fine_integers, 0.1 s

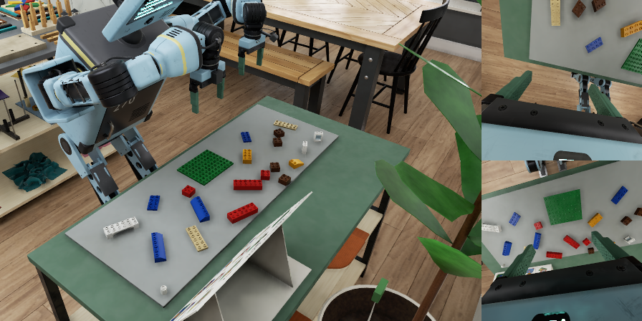R 432 17 292, 0 0 -100, 0 100 0, 110. L 329 402 245, 0 -1 -100, 0 -100 1, 110. Base. Camera 1175 -880 938, -45 66 -60, 81 59 4
43187,1741,29208,8,31416,4,11000,32889,40163,24454,31270,14,59,11000,0,0,0

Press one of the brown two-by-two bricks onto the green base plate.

43185,1756,29208,7,31417,0,11000,33711,40948,23752,30925,148,225,11000,-9,-5,0
